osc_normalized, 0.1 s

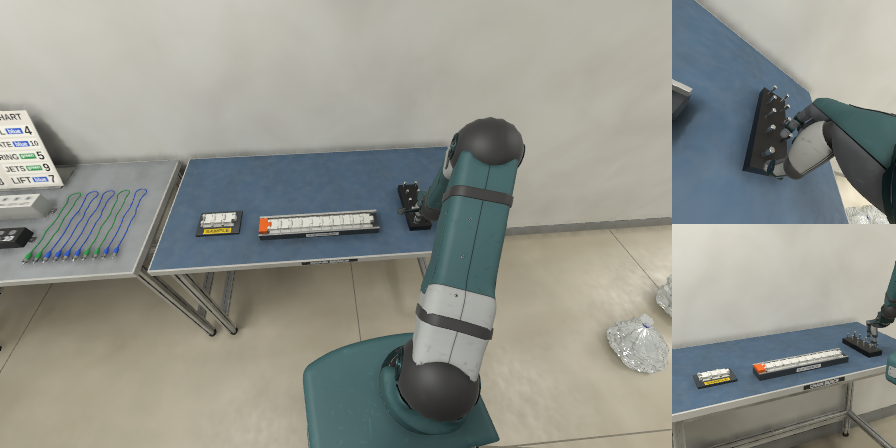R 590 -255 939, 11 -6 -99, 88 -45 12, 28, tips 15 17 125, 15 76 125, 6 44 74. Base. Camera 13 159 1713, 60 -12 -79, -19 -98 0

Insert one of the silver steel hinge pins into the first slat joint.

[0.005, 0.002, -0.014, 0.004, -0.002, 0.004, 0.53, 0.001, 0.014, 0.000, 0.000, -0.009, 0.000, 0.000, 0.000, 0.000, 0.000, 0.000, 0.000]
